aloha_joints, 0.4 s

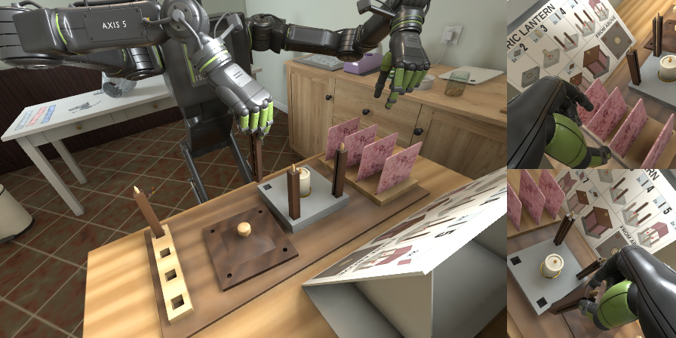R joints 113 34 -103 98 94 -60 40, 510 -66 1045, -14 3 -99, 88 46 -11, 4, tips 15 33 123, 16 60 125, 7 45 63, -10 43 55, -22 42 51. L joints 67 51 -40 88 86 -82 2, 544 261 1035, -11 -21 -97, -86 50 -1, 35, tips 15 -12 125, 15 -81 125, 6 -43 74, -10 -40 66, -21 -39 59. Torso joints 392. Base. Camera 911 -247 1277, -75 31 -59, 46 88 -12
[1.167, 0.895, -0.701, 1.529, 1.502, -1.432, 0.039, 0.37, 0.015, -0.012, 0.125, 0.015, -0.081, 0.125, 0.006, -0.043, 0.074, -0.010, -0.040, 0.066, -0.021, -0.039, 0.059, 1.980, 0.600, -1.800, 1.716, 1.644, -1.049, 0.694, 0.04, 0.015, 0.033, 0.123, 0.016, 0.060, 0.125, 0.007, 0.045, 0.063, -0.010, 0.043, 0.055, -0.022, 0.042, 0.051, 0.392, 0.000, 0.000, 0.000]

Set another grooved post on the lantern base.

[1.167, 0.897, -0.700, 1.530, 1.503, -1.432, 0.039, 0.37, 0.015, -0.011, 0.124, 0.015, -0.082, 0.125, 0.006, -0.044, 0.073, -0.010, -0.041, 0.065, -0.021, -0.039, 0.059, 1.801, 0.319, -1.614, 1.322, 1.984, -1.180, -0.159, 0.00, 0.019, 0.063, 0.110, 0.022, 0.030, 0.110, 0.007, 0.044, 0.063, -0.011, 0.043, 0.056, -0.021, 0.041, 0.052, 0.391, 0.000, 0.000, 0.000]
